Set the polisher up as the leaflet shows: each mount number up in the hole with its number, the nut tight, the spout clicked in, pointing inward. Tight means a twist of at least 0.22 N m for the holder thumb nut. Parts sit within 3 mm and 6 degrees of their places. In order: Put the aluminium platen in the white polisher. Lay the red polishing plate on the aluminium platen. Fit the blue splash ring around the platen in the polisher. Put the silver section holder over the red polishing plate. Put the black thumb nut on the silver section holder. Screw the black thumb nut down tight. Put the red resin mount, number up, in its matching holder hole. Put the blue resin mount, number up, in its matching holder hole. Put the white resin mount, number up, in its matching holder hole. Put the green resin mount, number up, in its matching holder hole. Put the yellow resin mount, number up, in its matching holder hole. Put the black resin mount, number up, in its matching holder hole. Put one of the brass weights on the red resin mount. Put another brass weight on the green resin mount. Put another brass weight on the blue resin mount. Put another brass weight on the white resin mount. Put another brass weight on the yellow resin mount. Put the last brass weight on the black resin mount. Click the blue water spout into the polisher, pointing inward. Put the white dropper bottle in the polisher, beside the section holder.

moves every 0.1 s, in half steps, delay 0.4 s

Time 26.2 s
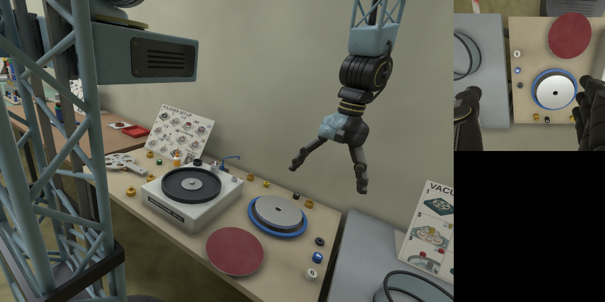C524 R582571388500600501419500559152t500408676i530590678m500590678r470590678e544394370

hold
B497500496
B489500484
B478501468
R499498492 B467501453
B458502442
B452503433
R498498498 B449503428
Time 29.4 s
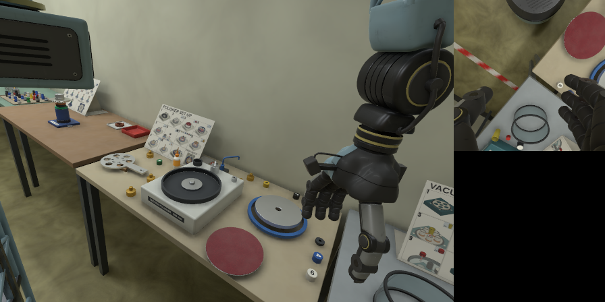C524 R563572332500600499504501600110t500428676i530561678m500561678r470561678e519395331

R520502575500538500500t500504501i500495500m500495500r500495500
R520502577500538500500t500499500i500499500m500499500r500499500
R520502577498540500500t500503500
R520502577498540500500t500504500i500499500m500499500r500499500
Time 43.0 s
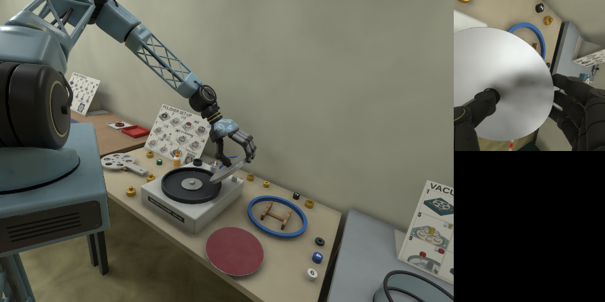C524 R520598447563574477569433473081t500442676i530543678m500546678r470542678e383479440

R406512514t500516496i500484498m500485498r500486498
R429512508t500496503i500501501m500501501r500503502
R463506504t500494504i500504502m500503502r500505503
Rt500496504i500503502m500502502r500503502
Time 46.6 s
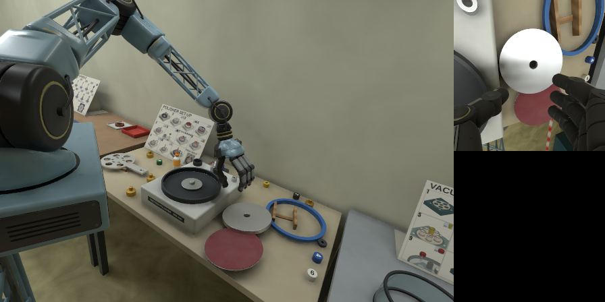C524 R525619432529593476576462446072t500452676i530547678m500547678r470547678e412485448

R564552465514516516500e631520476
R547548473513514513500e603522479
R526538485509510509500e566518485
R509518495e531506491
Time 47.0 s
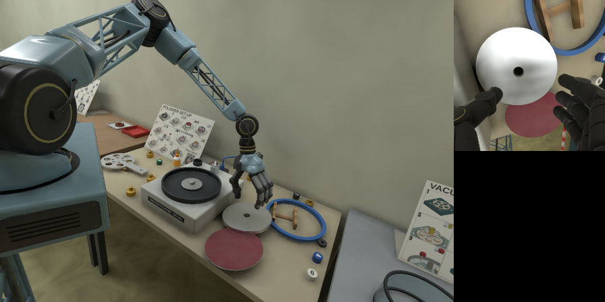C524 R540628424516597481573475436089t500443676i530555678m500555678r470555678e439489449

Re510502497
hold
hold
R500504500
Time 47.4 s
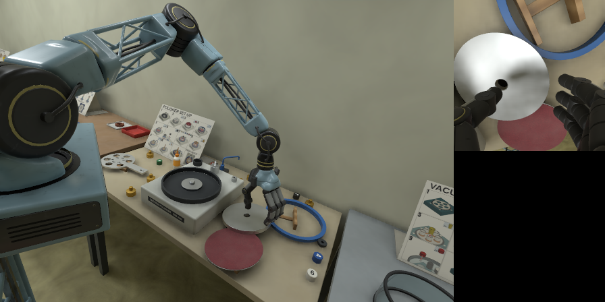C524 R550638419505599488568488428089t500443676i530555678m500555678r470555678e461494445

R498524496504500496500
R497546492509498495500
R497550490e527512493
R501540492e520520498
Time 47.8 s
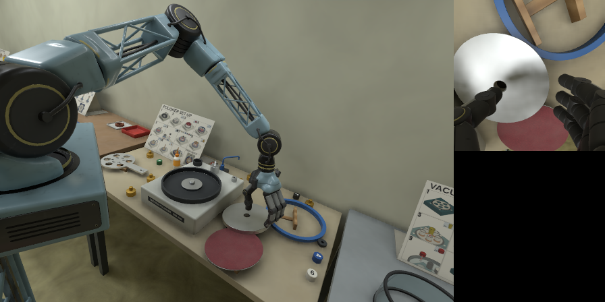C524 R550638419505599488568488427089t500443676i530555678m500555678r470555678e461493445

R502528498502500498500e512520501
R502520498e508512501
Re504508500
hold
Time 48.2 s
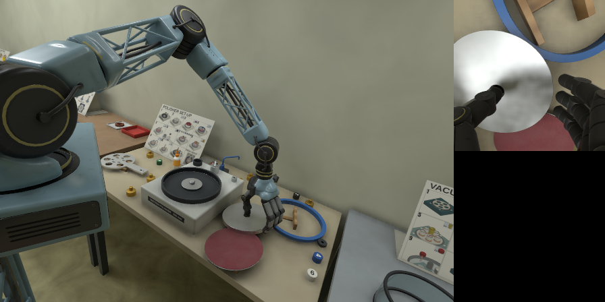C524 R550645418507599492568489428089t500443676i530555678m500555678r470555678e465494443

hold
Ri500498500m500498500r500498500
Ri500495500m500495500r500495500
hold
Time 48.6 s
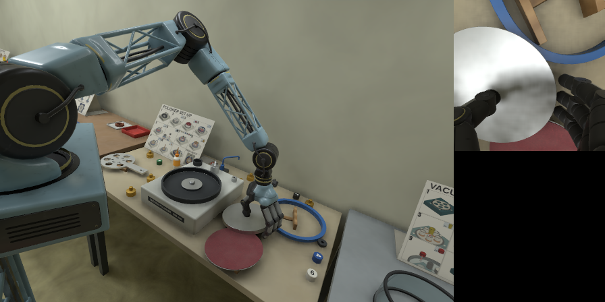C524 R550649418507599493568490428089t500443676i530555678m500555678r470555678e467497444

Ri500495500m500495500r500495500
Ri500495500m500495500r500495500
Ri500495500m500499500r500495500
Ri500495500r500495500
Ri500495500r500495500
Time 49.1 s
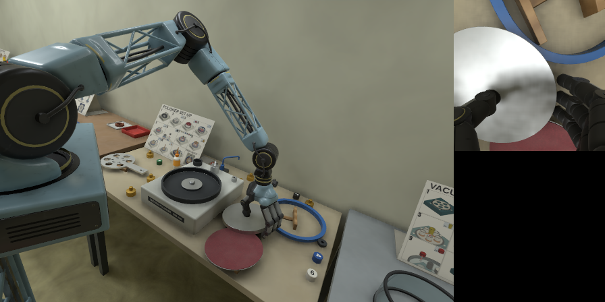C524 R550649418508599493568490428085t500443676i530551678m500551678r470551678e467497444

Ri500495500r500495500
Rt500505500i500498500m500497500r500498500
Rt500515499i500494499m500493499r500494499
Rt500525497i500490498m500488499r500490498
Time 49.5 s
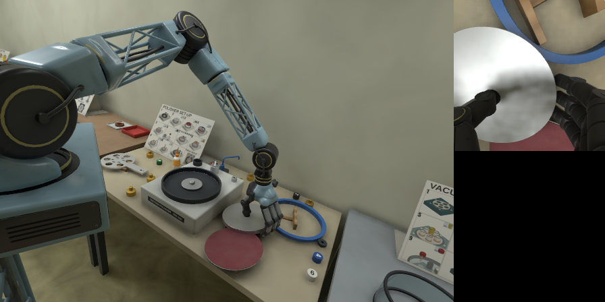C524 R550649418508599493568489428085t500442676i530545678m500551678r470545678e467497444

Rt500526497i500488498m500487499r500488498
Rt500526497i500486498m500486499r500486498
Rm500485499
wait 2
R500496502496500498500
R498490504494500495500
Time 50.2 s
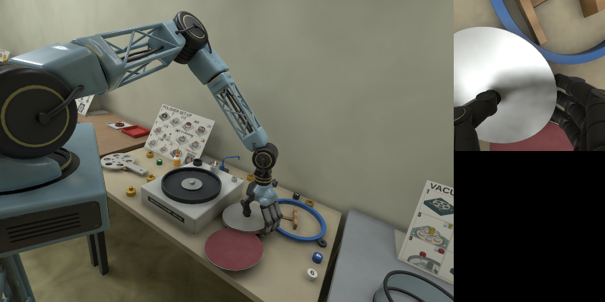C524 R550649418508599493568489428081t500445676i530545678m500549678r470545678e467497444

R495482506491500491500
R493474505487502489500
R491466509482502484500
R491460513478500481500
R488456517476500477500
R486454517476500477500
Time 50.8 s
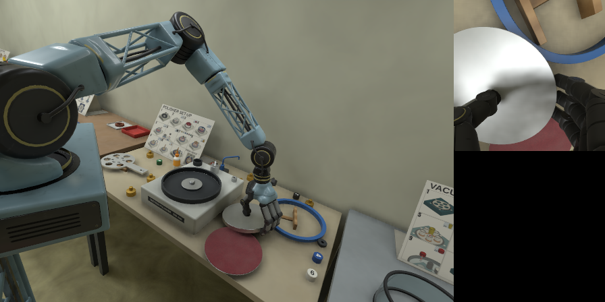C524 R550648418510599489568485428081t500445676i530545678m500549678r470545678e463498446

R484456518476500477500
R484456518476500477500
R484458520476500477500
R482458520476500477500e384594509
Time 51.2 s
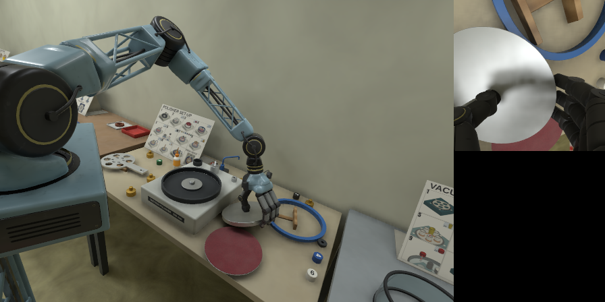C524 R548641420523594474564465431081t500445676i530545678m500549678r470545678e438506454

R480460520476500477500e387594502
R477452524476500477500i500489498m500488498r500489498e400586495
R479452522478500479500e417582489
R482454520480500482500e433576487
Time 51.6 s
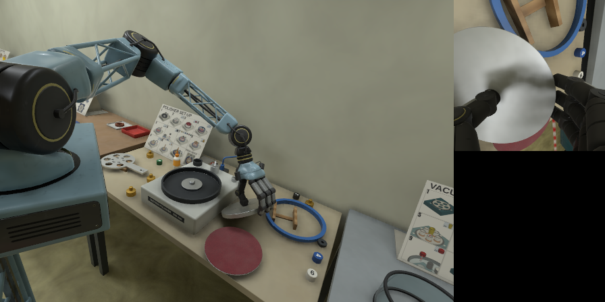C524 R545634423536585462558448438081t500444676i530544678m500548678r470544678e421517457

R484462516482500484500e449562486
R486468515485500486500
R489474511489498489500
R491480507493500493500
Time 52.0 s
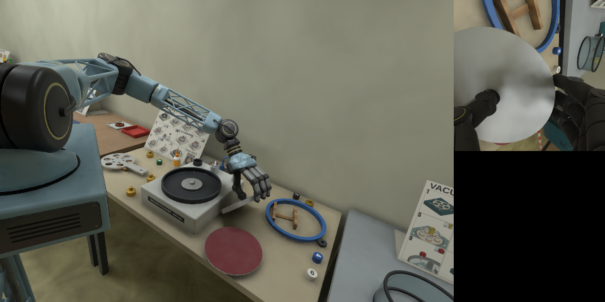C524 R541625427549569447547428450081t500443676i530543678m500547678r470543678e397540455

hold
hold
hold
R500482500
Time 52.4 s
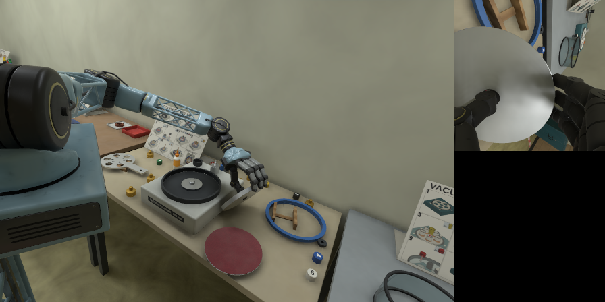C524 R539620429555558441540419457081t500443676i530543678m500547678r470543678e391548453

R500468498
R502450496
R503440492
R505424492
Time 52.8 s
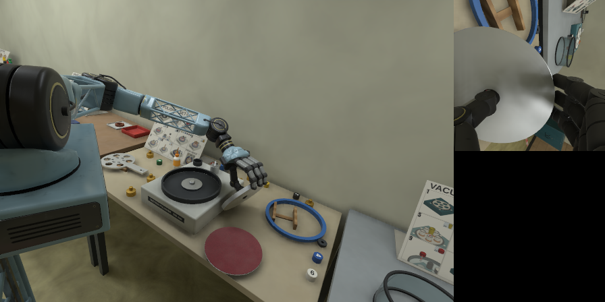C524 R539619430556556439538417459081t500443676i530543678m500547678r470543678e390550453

R503416494e500446504
R494418497e490452499
R484430502502498502500
R467446510504498502500
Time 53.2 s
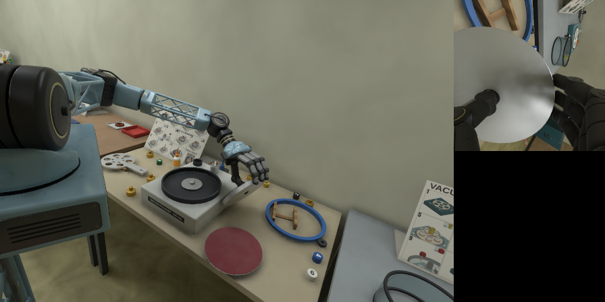C524 R540611429556556439538417459081t500443676i530543678m500547678r470543678e389545453

R452464517504498502500
R434476529504498502500
R420488535504496504500
R411494539504496504500e429486472
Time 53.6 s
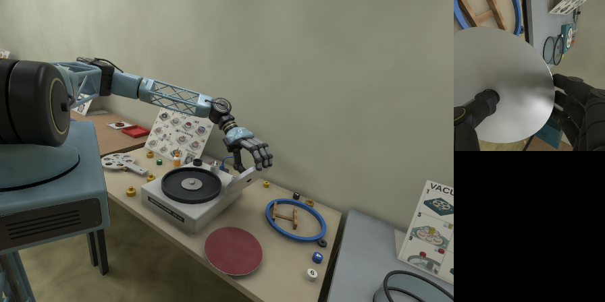C524 R539595429556557440539418459081t500443676i530543678m500547678r470543678e386535453

R409496538504496504500
R409496538506496505500
R407494540506496505500
R407496538505496507500
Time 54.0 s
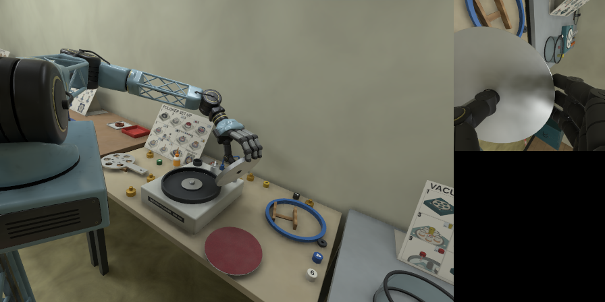C524 R525592434557558442541419459081t500443676i530543678m500547678r470543678e372531448

R407496540
R409496538503498506500e442486463
R413496537503496506500
R422496534506496505500
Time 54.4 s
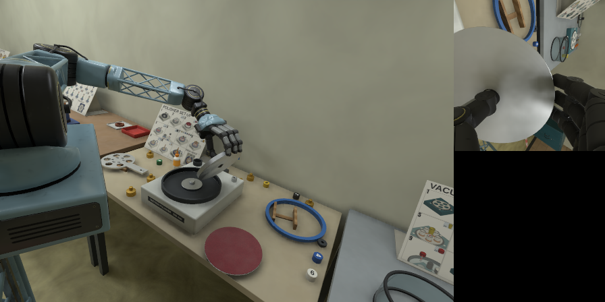C524 R507593442558560446543420458081t500443676i530543678m500547678r470543678e357530441

R432496531506498505500
R447500522505500507500e482464484
R464506514505498509500e493448491
R483518504507498511500e508444501
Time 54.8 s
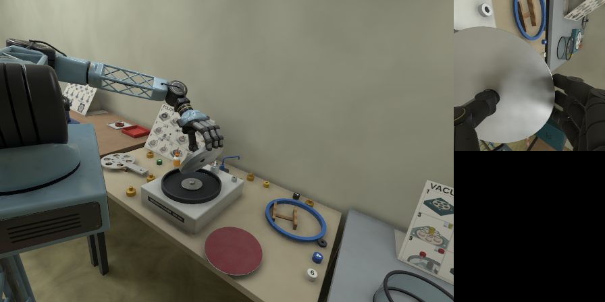C524 R491593449558562447546422459081t500443676i530543678m500547678r470543678e348529435

R496530496511500511500e517456508
R507540491513502513500
R515542488514500516500
R518540484518500520500
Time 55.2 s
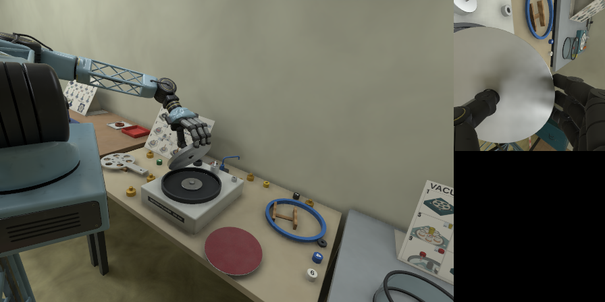C524 R480595454557565450549424458081t500443676i530543678m500547678r470543678e343522431

R518536482520500522500
R518532482522500522500
R518530482521500524500
R518528484521500526500e578418525
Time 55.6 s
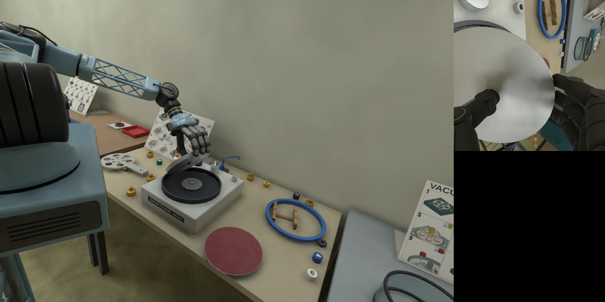C524 R482604452552573455555431452081t500443676i530543678m500547678r470543678e348517434

R518526482523500527500
R518526484521500524500t500528496i500489498r500489498
R516522486520500522500
R513518487516500518500
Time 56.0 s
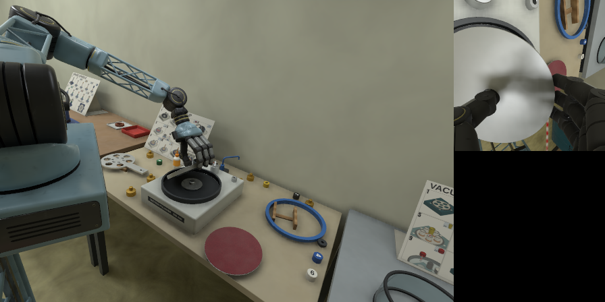C524 R485613449540584464564446445081t500443676i530543678m500547678r470543678e360503439

R509512489515500514500
R503504492509500509500
hold
hold
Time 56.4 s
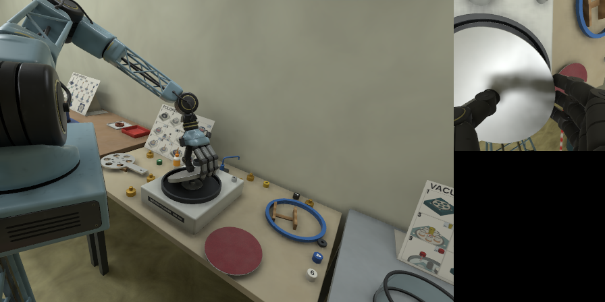C524 R488619446528593475570462439081t500443676i530543678m500547678r470543678e373493442

hold
R500496498504500502500
R500500498508500505500
R500504496509500507500
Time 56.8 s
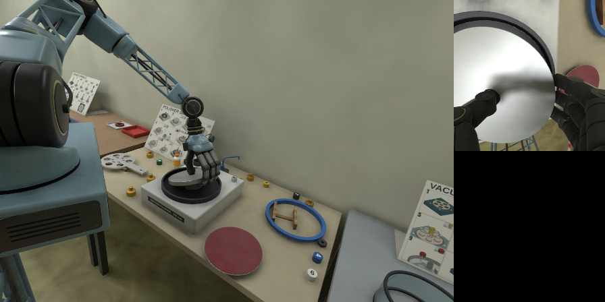C524 R489621445522595480572470437081t500443676i530543678m500548678r470543678e381487443

R501504494509500509500
R503506492511498509500
R505506492511498511500
R505510490513500513500
